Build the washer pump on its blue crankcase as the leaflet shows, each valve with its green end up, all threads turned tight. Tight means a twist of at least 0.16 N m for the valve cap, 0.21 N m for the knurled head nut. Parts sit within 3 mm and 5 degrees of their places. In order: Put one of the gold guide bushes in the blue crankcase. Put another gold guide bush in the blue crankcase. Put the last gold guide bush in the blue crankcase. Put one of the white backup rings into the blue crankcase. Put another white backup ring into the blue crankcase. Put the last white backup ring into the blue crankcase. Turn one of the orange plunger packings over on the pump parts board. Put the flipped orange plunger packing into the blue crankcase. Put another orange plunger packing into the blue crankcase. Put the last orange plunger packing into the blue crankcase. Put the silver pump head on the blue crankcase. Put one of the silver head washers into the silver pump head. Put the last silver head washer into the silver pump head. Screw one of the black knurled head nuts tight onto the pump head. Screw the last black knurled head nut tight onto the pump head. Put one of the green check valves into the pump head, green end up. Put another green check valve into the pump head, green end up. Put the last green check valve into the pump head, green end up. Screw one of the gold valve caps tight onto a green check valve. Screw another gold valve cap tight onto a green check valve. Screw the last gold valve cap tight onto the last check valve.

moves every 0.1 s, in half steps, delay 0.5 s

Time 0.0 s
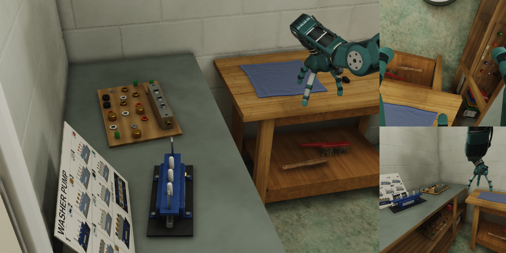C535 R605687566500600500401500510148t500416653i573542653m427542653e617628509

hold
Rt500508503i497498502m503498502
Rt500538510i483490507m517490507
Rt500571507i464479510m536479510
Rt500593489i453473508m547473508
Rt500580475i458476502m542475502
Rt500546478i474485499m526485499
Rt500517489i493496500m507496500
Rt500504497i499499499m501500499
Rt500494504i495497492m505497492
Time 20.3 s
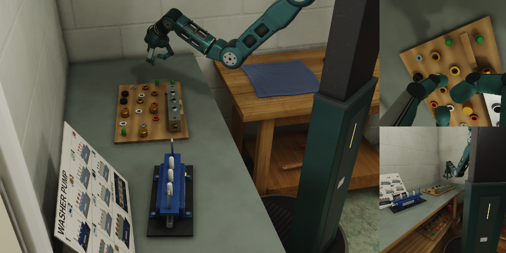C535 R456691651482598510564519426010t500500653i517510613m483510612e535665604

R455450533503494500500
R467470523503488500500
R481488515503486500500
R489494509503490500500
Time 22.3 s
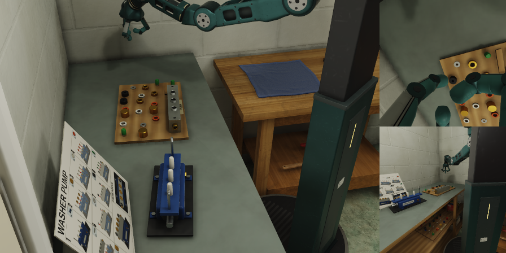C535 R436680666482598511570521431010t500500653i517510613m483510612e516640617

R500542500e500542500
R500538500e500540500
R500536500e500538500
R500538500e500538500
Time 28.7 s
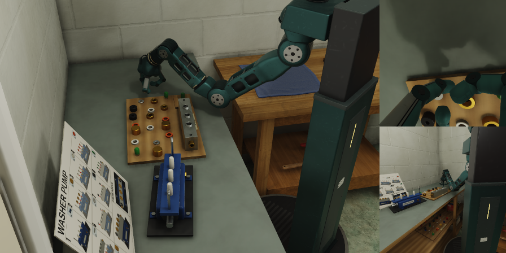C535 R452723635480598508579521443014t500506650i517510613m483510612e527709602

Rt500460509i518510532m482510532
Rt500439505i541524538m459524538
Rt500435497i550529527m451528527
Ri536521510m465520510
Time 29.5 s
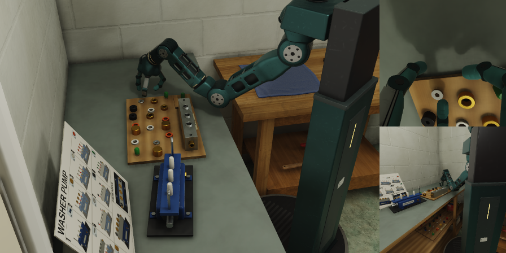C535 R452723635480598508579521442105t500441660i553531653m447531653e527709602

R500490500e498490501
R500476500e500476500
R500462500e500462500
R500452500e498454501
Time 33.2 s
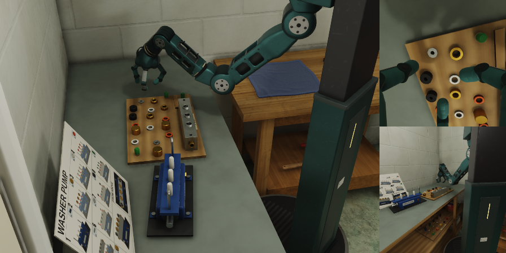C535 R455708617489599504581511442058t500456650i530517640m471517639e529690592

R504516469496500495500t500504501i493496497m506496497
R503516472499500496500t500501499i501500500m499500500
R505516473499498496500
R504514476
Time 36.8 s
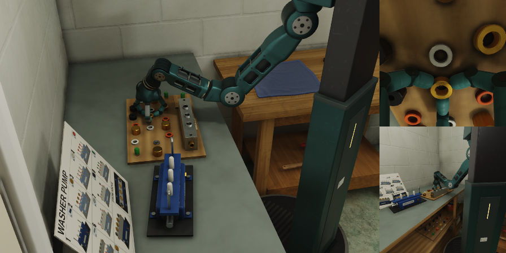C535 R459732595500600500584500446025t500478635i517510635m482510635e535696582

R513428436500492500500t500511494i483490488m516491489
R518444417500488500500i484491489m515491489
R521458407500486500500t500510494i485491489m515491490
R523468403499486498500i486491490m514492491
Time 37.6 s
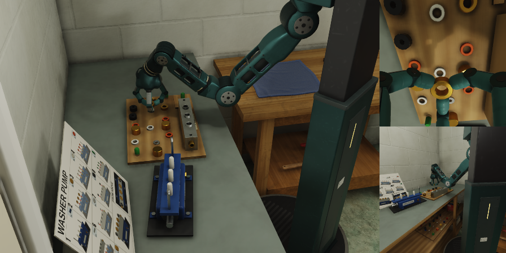C535 R463709577499600500589501454023t500479635i516509636m483510635e530692574

R523476400500484500500i488492492m512493492
R524476402499486498500
R523476403499486498500
R521478401500486500500i488492491
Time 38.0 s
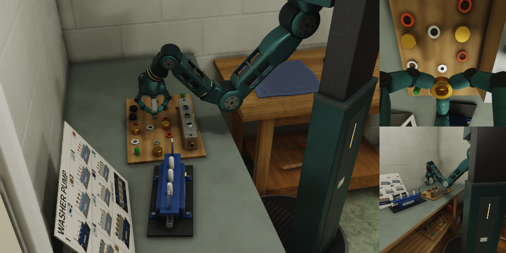C535 R467703555500600500593500463023t500479635i516509636m483510635e531690563

R521478401500484500500
R523476400499484498500
R521476401497486500500
R521480401498486501500
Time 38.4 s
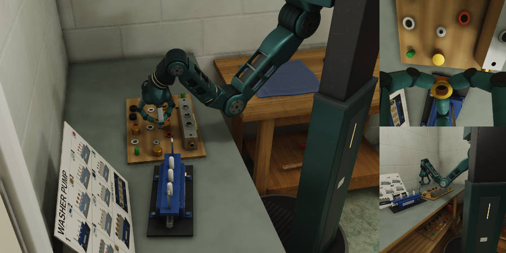C535 R473698534500600500597500474023t500479635i516509636m483510635e532687551

R523484403500486500500
R522496406500486500500
R520508415498488501500
R514524438498490501500
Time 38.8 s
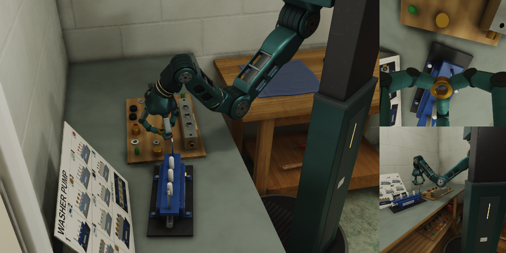C535 R477693512500600500599500485023t500479635i516509636m483510635e533681538

R509536463
R504534482499498498500
R502524493
R502514499
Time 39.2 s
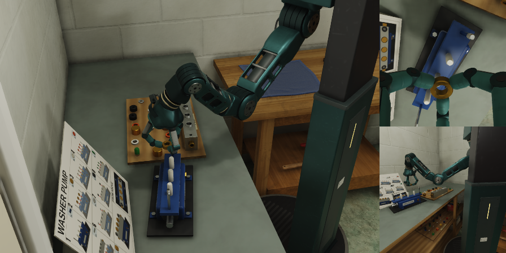C535 R482693491500600500600500495023t500479635i516509636m483510635e537675528

R500504500498498501500
R500498500
hold
R501502502
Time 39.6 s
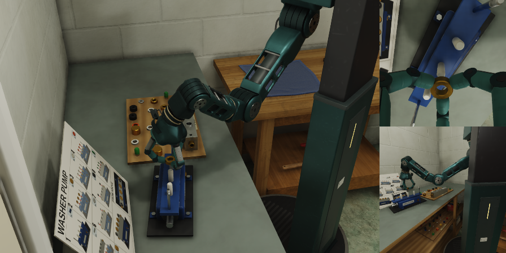C535 R483699486501600500600499498023t500479635i516509636m483510635e539676527

R498516501t500508496i488492491m512492492
R497530502501502502500i488492491m512492492
R498532501i488492491m512492492
R500526500i488492491m512492492
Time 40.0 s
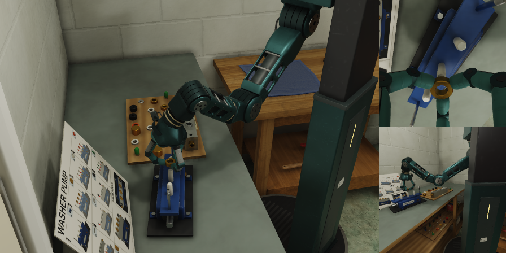C535 R483700486500600500600500499023t500479635i516509636m483510635e539676527

R500528500i488492491m511492492
R500536500i489492492m511492492
R498538501i489492492m511492492
R498534501i489492492m511492492
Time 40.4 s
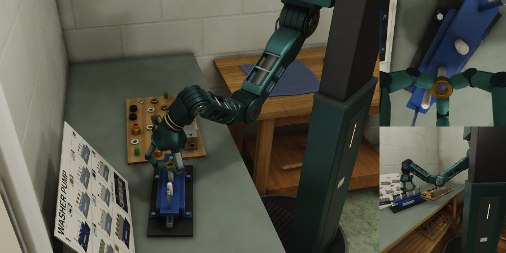C535 R483705486500600500600500498023t500479636i516509636m483510636e540678528

R500520503i489492492m511492492
R500510503i489492492m511492492
Ri489492492m511492492
Ri489492492m511492492
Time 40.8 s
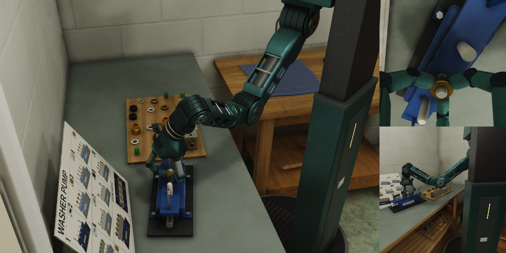C535 R483712486500600500600500498023t500479636i516509636m483510636e542681530

Ri489491492m511492492
Ri489491492m511492492
Rt500506497i491493494m509494494
R498498501t500502499i497498498m503498498
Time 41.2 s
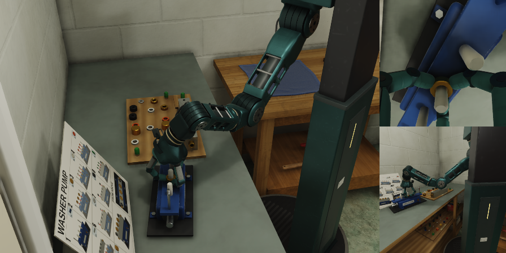C535 R483715486499600500600501498023t500479636i516509636m483510636e542682531

R498496501t500499500i501500500m500500501
R500492500t500499500m499500500
R500486500t500498500i501501500m499501500
R500472500t500498500i502501500m499501499
R500454500t500494499i506504499m496502499
R500428500t500491501i510506500m491505500
R500408503m492504501
R500410516502500499500t500496501
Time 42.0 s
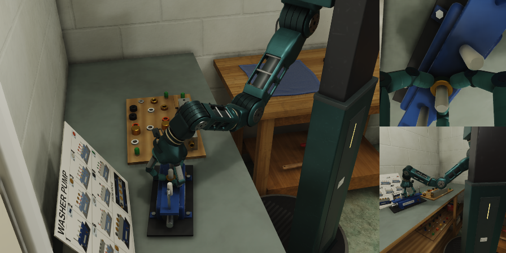C535 R483714486499600500600501498027t500477636i518510636m481511637e542682530

R497426535502502499500
R494456566500506500500
R490482594500510500500
R490506607502510499500
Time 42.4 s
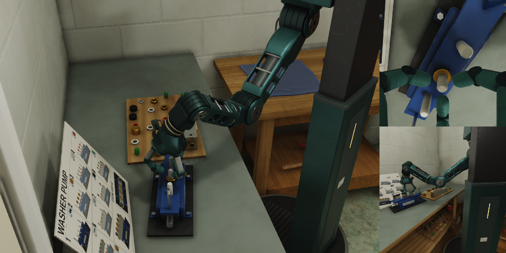C535 R483702486499600500600501498042t500470636i525514636m475514636e539676527

R490520607502510499500
R491526604502510499500
R489526606502510499500
R489528606500510500500
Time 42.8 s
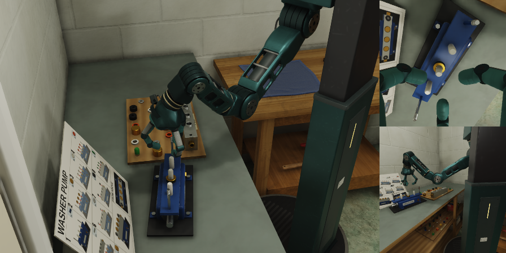C535 R482688499499600500600501494048t500467637i528516636m472516637e535676531

R491528604500510500500
R489528606502510499500
R489528606502510499500
R491528604500510500500
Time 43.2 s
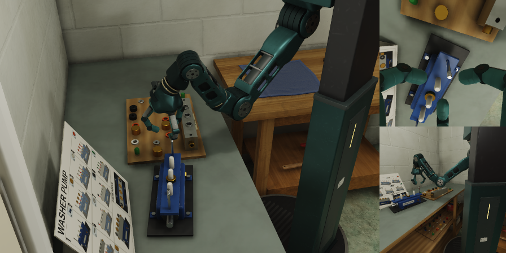C535 R480692520499600500599501487048t500467637i528516636m472516637e534685544

R489528603500512500500
R488526604500512500500
R489526606500510500500
R491528604500512500500
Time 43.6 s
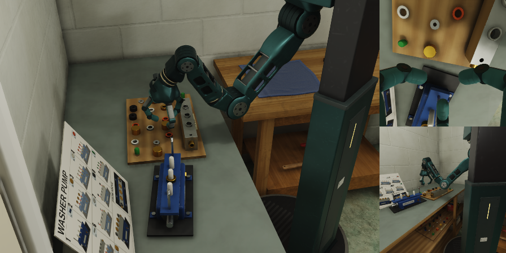C535 R477699543500600500598500480048t500467637i528516636m472516637e534692558

R491528604500518500500
R491528604503518500500
R491530604503516500500
R490534600500510500500
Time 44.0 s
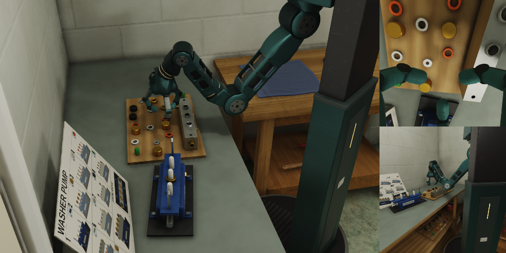C535 R475705569500600500596500471048t500467637i528516636m472516637e536696571

R490538594
R492540577
R495540555501500502500
R496534531
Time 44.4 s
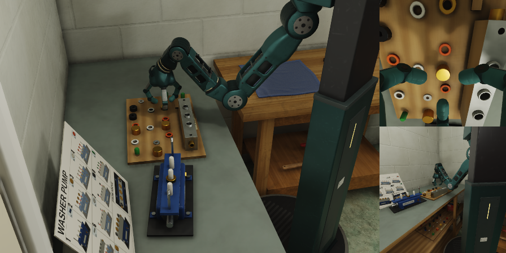C535 R473711589500600500592500460048t500467637i528516636m472516637e538698582

R498526514
R501514504
hold
hold
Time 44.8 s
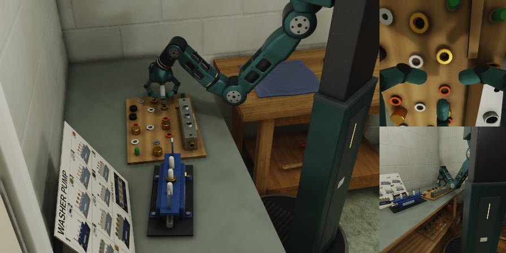C535 R471720608501600499591499458048t500467637i528516636m472516637e540699589

hold
R499514498
R499530498
R500534500
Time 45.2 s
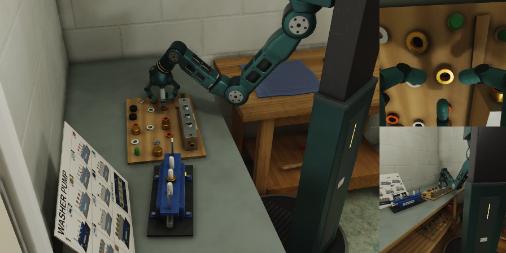C535 R471724610500600500591500458048t500467637i528516636m472516637e542700590

R500528500
R500522500
R500516500
R500510500
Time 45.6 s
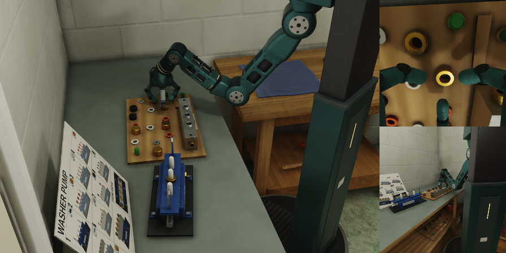C535 R471727610500600500591500458048t500467637i528516636m472516637e543700590

hold
Ri500500501
hold
hold
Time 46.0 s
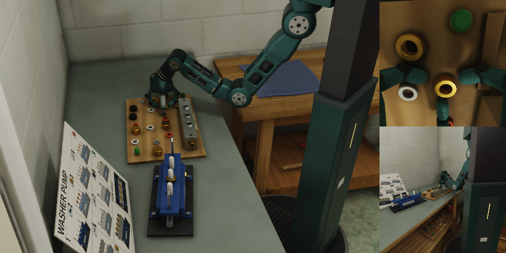C535 R470732610500600500591500458048t500468637i528516636m472516636e545702589

Rt500505500i495497500m504498500
R500508500
Rm504498500
Rt500505500i496498500m504498500
Rm504498500
Ri496498501m504498501
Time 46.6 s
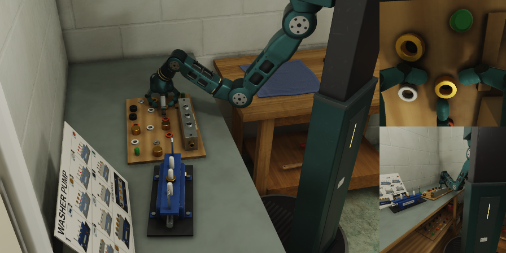C535 R470732610500600500591500458047t500468636i528516636m473516636e545702589

R502508499t500502501i497498501m503498501
Rt500502501i496498501m504498501
Rt500503501i496498501m504498501
Rt500503500i501500500m499500500
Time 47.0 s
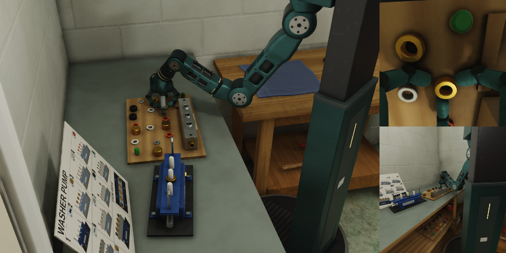C535 R470732610500600500591500458035t500475636i523513636m478513636e545702589

Rt500504500
hold
Rt500503501
Rt500503501
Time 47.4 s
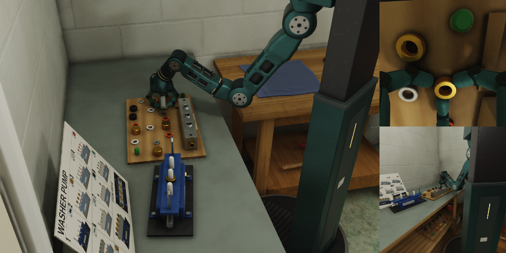C535 R470732610499600500591501458029t500478636i520512636m481511636e545702589

Rt500498501
Rt500499499i497498499m503498499
Rt500500499i496498498m504498498
Ri496498499
hold
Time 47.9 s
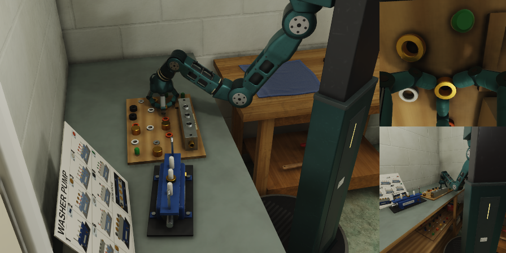C535 R470732610499600500591501458027t500482636i521512636m480512636e545702589

R502504499m503499500
hold
hold
hold
hold
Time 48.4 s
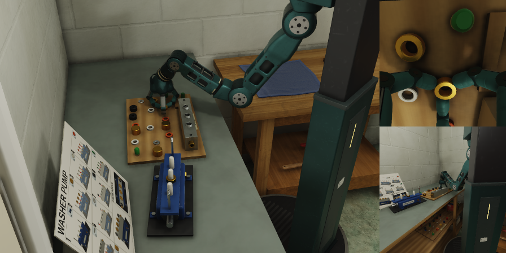C535 R470732610500600500591500458026t500482635i520512635m481511635e545702589

R502490499t500505498i492495496m508495496
R503472490t500511493i484491489m515491489
R502448473t500515490i479488484m520488484
R504434451500502500500t500513491i481489485m519489485
R509434427500504500500t500511493i482489487m517490487
R510444410t500509494i483490489m516491489
R510456400500492500500i484491490m515491490
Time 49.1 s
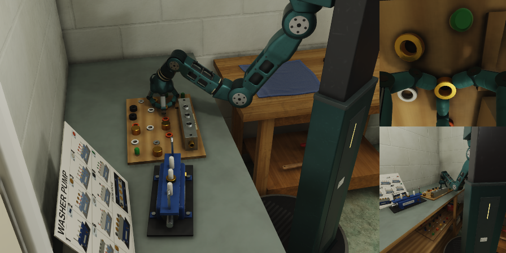C535 R471731610500600500591500457024t500483635i520511635m482511635e544701589

R512464396500480497500t500508495i485491490m514492490
R512466396499474498500t500507495m513492491
R511466397500474500500i486492491
R511468397500476500500t500507496m513493492
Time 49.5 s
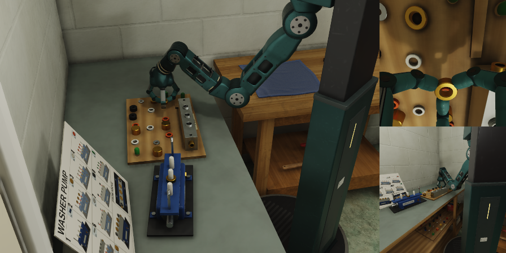C535 R472717598499600500590501456022t500484634i519511635m482510634e540699583

R512468396499478498500i487492492m512493492
R512468396499480498500t500506496
R512470396499482498500
R512468396500484500500
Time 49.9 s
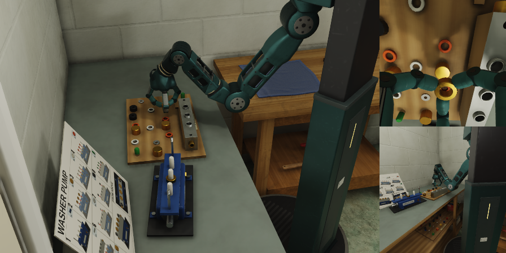C535 R475708572500600500596501472023t500484634i520511635m482510635e538698573

R513468398498486501500i488493492m511494493
R512468396497486500500
R511468397499486498500
R512470396500486500500
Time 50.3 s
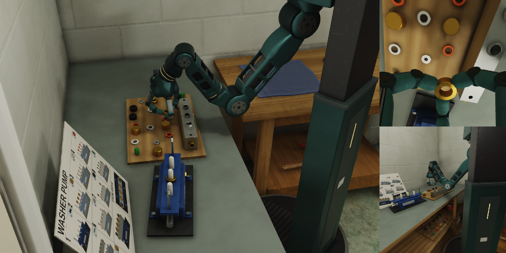C535 R477702552500600501599500485023t500484635i520511635m482510635e536694561

R512478396500484500500
R512492399500484500500
R510508410498488501500i487492491m512494492
R507530438498492501500
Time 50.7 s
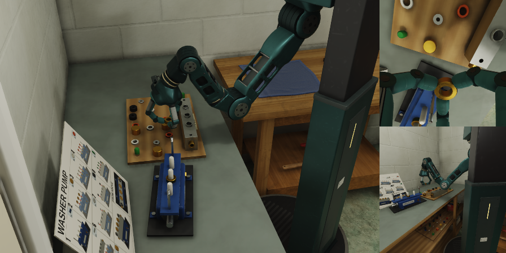C535 R480695529500600500600500496023t500484635i520511635m482510635e534687548

R504544466497494500500
R502542486
R500528497
R501514502
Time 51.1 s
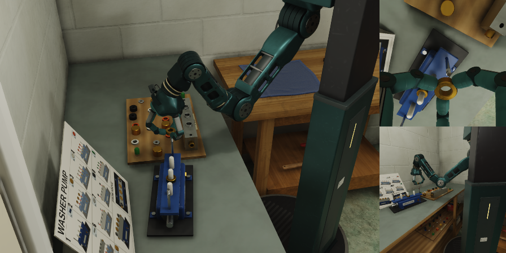C535 R482692507500600501600500508023t500484635i520511635m482510635e536681536

hold
hold
hold
R494508499501500502500
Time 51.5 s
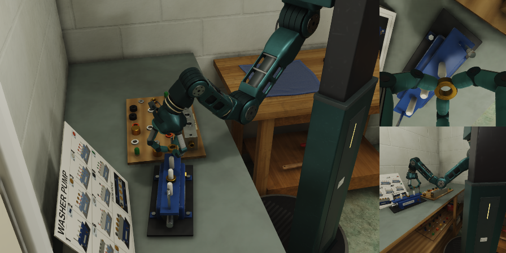C535 R483700500500600500599500511023t500484635i520511635m482510635e539684536

R490514497
R493514498501500502500
R497510500
R500514500
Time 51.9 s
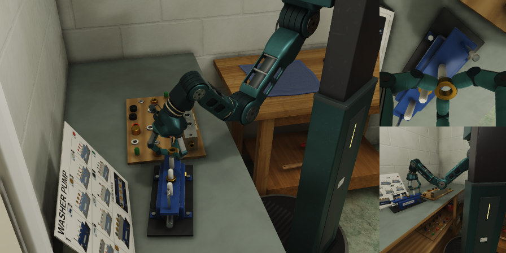C535 R483702500500600500599500511023t500484635i520511635m482510635e539685537

R501520502
R501528502
R498536501
R498538501
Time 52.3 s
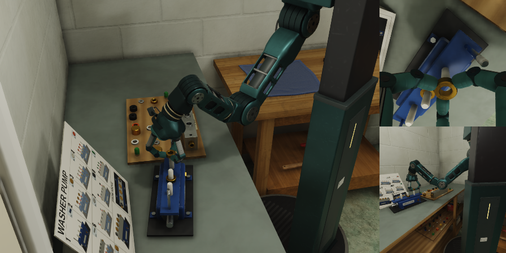C535 R482704500499600501599501511023t500484635i520511635m482510635e540685537

R498534501
R498522501i486491491m513494492
R498510501
hold
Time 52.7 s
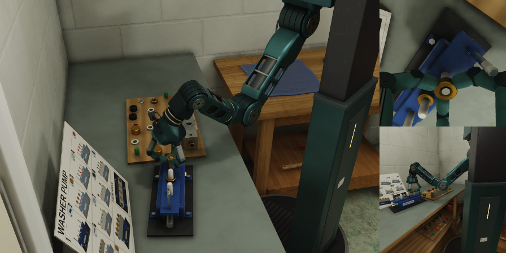C535 R482711500499600501599501511023t500484634i520511635m482510635e542688539

hold
Rt500505497i489493493m510495494
R498498501t500502499i496497498m504498498
R498494501t500499500i500500501m500500501
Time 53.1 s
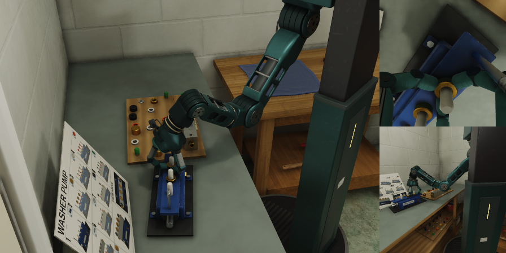C535 R482715500499600501599501511023t500484634i520511635m482510635e543690540

R500486500t500499500i501500500m499500500
R500472500t500498499i501501499m499501499
R500456500t500498500i501501499m499501499
R500430500t500492500i504503499m496502499
R500414503500502500500t500487502i508505504m492505502
R496418521500506500500i506504503
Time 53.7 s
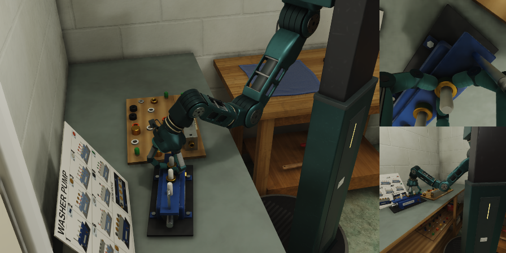C535 R482714500499600501599501511027t500482635i521512636m480511636e543689540

R492436542502512499500i503502501
R487464571500518497500
R485490594499524498500t500499500
R482510603500528500500
